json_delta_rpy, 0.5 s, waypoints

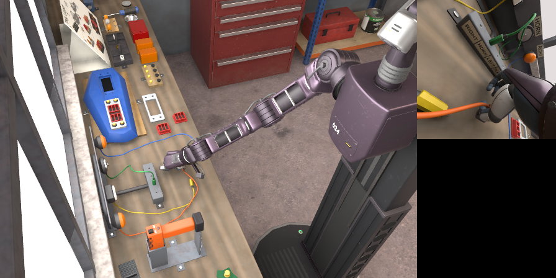R 520 -322 841, -9 -36 -93, 97 -23 0, 14, tips 14 20 90, 14 58 92, 5 37 62, -8 34 55, -18 33 50. Base. Camera 728 550 2039, -24 -61 -75, -94 33 3

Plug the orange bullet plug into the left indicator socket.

{"arm": {"position": {"x": -10.0, "y": 14.6, "z": -0.4}, "rotation": {"roll": 0.2, "pitch": -0.2, "yaw": -0.1}, "grip": 0.23, "thumb": {"thumb_x": -1.0, "thumb_y": -3.1, "thumb_z": 0.1}, "index": {"index_x": -1.0, "index_y": 3.1, "index_z": 0.0}, "middle": {"middle_x": 0.0, "middle_y": 0.1, "middle_z": -0.1}, "ring": {"ring_x": 0.0, "ring_y": -0.5, "ring_z": 0.3}, "little": {"little_x": 0.2, "little_y": 0.0, "little_z": 0.0}}, "base": {"forward": 0.1, "left": 0.2, "turn_left": 0.0}}
